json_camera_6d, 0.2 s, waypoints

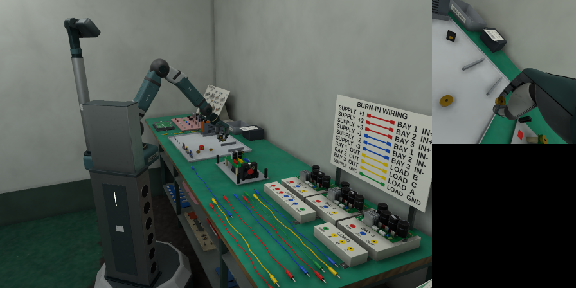R 43 -30 1978, 3 94 34, 88 -19 44, 10, tips 15 28 124, 15 62 125, 6 44 63. Base. Camera 1527, -3 -94 -33
{"arm": {"position": [0.043, -0.030, 1.978], "rotation": [-0.474, -0.283, 0.834, 0.880, -0.188, 0.436], "gripper": 0.010, "thumb": [0.015, 0.028, 0.124], "index": [0.015, 0.062, 0.125], "middle": [0.006, 0.044, 0.063]}, "base": [0.000, 0.000, 0.000]}

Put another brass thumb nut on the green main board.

{"arm": {"position": [0.065, -0.044, 1.925], "rotation": [-0.395, -0.290, 0.872, 0.918, -0.160, 0.363], "gripper": 0.000, "thumb": [0.016, 0.036, 0.122], "index": [0.016, 0.055, 0.123], "middle": [0.006, 0.045, 0.063]}, "base": [0.000, 0.000, 0.000]}
